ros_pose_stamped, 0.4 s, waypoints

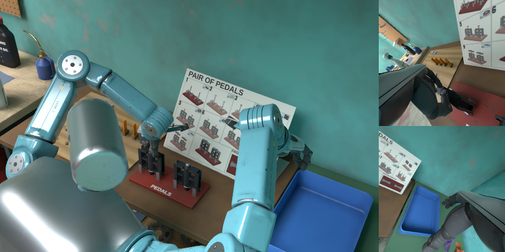R 422 -340 361, 0 0 -100, 97 -26 0, 96, tips 15 -12 123, 21 106 124, 4 106 125. L 470 150 116, 0 0 -100, -33 -94 0, 11, tips 18 -28 107, 18 -65 108, 6 -43 74. Base. Camera -293 -671 1067, 61 52 -60, 66 -75 1
right_pose: {position: {x: 0.4219, y: -0.3402, z: 0.3608}, orientation: {x: -0.793, y: -0.609, z: 0.000, w: 0.000}}
right_gripper: {position: 0.0960}
right_thumb: {thumb_x: 0.0150, thumb_y: -0.0121, thumb_z: 0.1231}
right_index: {index_x: 0.0212, index_y: 0.1056, index_z: 0.1242}
right_middle: {middle_x: 0.0040, middle_y: 0.1063, middle_z: 0.1253}
left_pose: {position: {x: 0.4701, y: 0.1503, z: 0.1156}, orientation: {x: -0.986, y: 0.167, z: -0.002, w: 0.001}}
left_gripper: {position: 0.0110}
left_thumb: {thumb_x: 0.0175, thumb_y: -0.0283, thumb_z: 0.1066}
left_index: {index_x: 0.0177, index_y: -0.0654, index_z: 0.1078}
left_middle: {middle_x: 0.0061, middle_y: -0.0432, middle_z: 0.0737}
base: {forward: 0.0000, left: 0.0000, turn_left: 0.000}

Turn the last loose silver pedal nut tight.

right_pose: {position: {x: 0.4214, y: -0.3403, z: 0.3606}, orientation: {x: -0.788, y: -0.615, z: -0.002, w: 0.000}}
right_thumb: {thumb_x: 0.0150, thumb_y: -0.0120, thumb_z: 0.1231}
left_pose: {position: {x: 0.4701, y: 0.1503, z: 0.1156}, orientation: {x: -0.984, y: 0.176, z: 0.000, w: 0.001}}
left_gripper: {position: 0.0035}
left_thumb: {thumb_x: 0.0176, thumb_y: -0.0333, thumb_z: 0.1066}
left_index: {index_x: 0.0182, index_y: -0.0585, index_z: 0.1080}
left_middle: {middle_x: 0.0058, middle_y: -0.0436, middle_z: 0.0730}
base: {forward: -0.0002, left: 0.0006, turn_left: 0.000}
